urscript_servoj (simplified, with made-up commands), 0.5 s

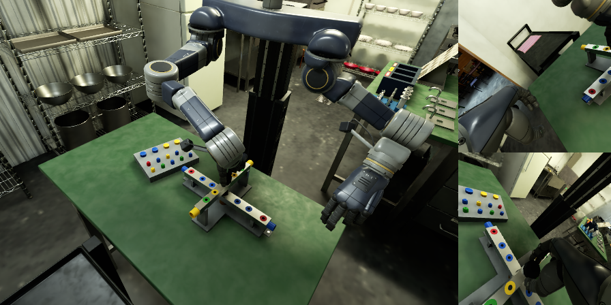R joints -12 86 -95 50 117 -108 -131, 396 64 979, 0 0 -100, -96 -28 0, 35, tips 14 21 125, 24 70 126, 6 71 125, -10 40 66, -21 39 60. L joints 87 68 -66 104 80 -80 -11, 442 378 1058, 0 -1 -100, -94 35 -1, 37, tips 15 -21 125, 23 -72 125, 6 -73 125, -10 -40 66, -21 -39 59. Torso joints 623. Base. Camera 881 301 1527, -69 -33 -64, -48 88 6
right: servoj([-0.2145, 1.4952, -1.6595, 0.8660, 2.0460, -1.8934, -2.2902])
right: rq_move(163)
right: set_thumb([0.014, 0.021, 0.125])
right: set_index([0.024, 0.070, 0.126])
right: set_middle([0.006, 0.071, 0.125])
right: set_ring([-0.010, 0.040, 0.066])
right: set_little([-0.021, 0.039, 0.060])
left: servoj([1.5151, 1.1943, -1.1564, 1.8099, 1.3986, -1.3974, -0.1915])
left: rq_move(157)
left: set_thumb([0.015, -0.021, 0.125])
left: set_index([0.023, -0.072, 0.125])
left: set_middle([0.006, -0.073, 0.125])
left: set_ring([-0.010, -0.040, 0.066])
left: set_little([-0.021, -0.039, 0.059])
set_torso([0.623])
set_base([0.000, 0.000, 0.0000])

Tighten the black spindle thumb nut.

right: servoj([0.0474, 1.4552, -1.6188, 1.1122, 2.1303, -1.5309, -1.6758])
right: rq_move(211)
right: set_thumb([0.016, 0.042, 0.119])
right: set_index([0.023, 0.057, 0.123])
right: set_middle([0.006, 0.061, 0.122])
right: set_ring([-0.010, 0.040, 0.063])
right: set_little([-0.021, 0.039, 0.058])
left: servoj([1.5176, 1.1864, -1.1629, 1.8106, 1.3918, -1.3928, -0.1955])
left: set_thumb([0.015, -0.020, 0.124])
left: set_ring([-0.010, -0.040, 0.065])
left: set_little([-0.021, -0.039, 0.060])
set_torso([0.626])
set_base([0.000, 0.000, -0.0001])
